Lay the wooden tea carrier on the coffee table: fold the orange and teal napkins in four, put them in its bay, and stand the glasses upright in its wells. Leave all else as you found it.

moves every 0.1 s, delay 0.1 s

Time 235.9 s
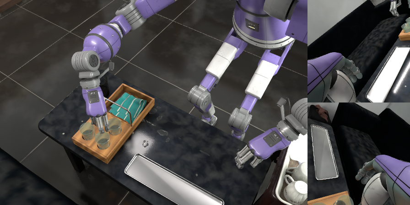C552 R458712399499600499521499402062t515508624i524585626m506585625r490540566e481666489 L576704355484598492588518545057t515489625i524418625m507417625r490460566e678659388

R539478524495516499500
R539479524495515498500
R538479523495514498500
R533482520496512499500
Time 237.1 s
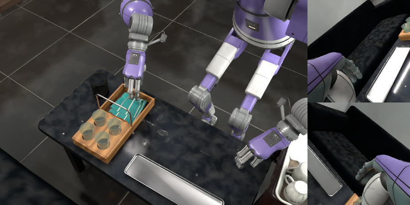C552 R488694417497599486478486404062t515508624i524585626m506585625r490540566e486659522 L576704355484598492588518545057t515489625i524418625m507417625r490460566e678659388

hold
hold
hold
hold
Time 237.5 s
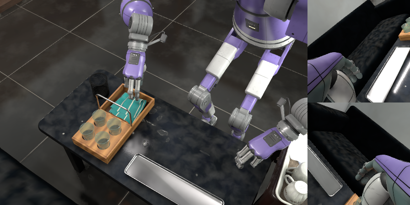C552 R488694417497599486478486403062t515508624i524585626m506585625r490540566e486659521 L576704355484598492588518545057t515489625i524418625m507417625r490460566e678659388

hold
hold
hold
hold
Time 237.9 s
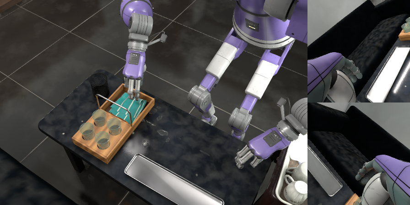C552 R488694417497599486478486403062t515508624i524585626m506585625r490540566e486659521 L576704355484598492588518545057t515489625i524418625m507417625r490460566e678659388

done
